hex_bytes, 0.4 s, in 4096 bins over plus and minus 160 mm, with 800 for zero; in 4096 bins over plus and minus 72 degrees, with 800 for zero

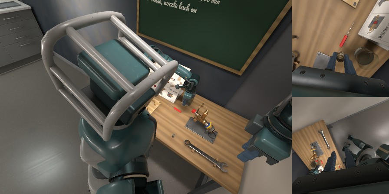R 288 346 138, 1 100 0, -70 0 -71, 28. L 327 727 639, -1 100 -1, 41 1 91, 23. Base. Camera 850, 5 73 68, 100 -7 0

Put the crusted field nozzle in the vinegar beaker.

800800800800800800BF6700C7C7597FE7FC5ABFFF800800800
